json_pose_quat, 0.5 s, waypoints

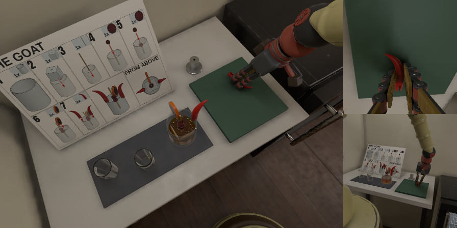R 698 16 25, 24 27 -93, -45 88 14, 16. Camera 366 274 610, 41 -3 -91, -21 -97 -7
{"arm": {"position": [0.698, 0.016, 0.025], "rotation": [0.151, -0.217, 0.958, 0.108], "gripper": 0.016}}

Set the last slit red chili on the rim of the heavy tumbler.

{"arm": {"position": [0.617, 0.020, 0.069], "rotation": [0.212, -0.159, 0.963, 0.055], "gripper": 0.010}}
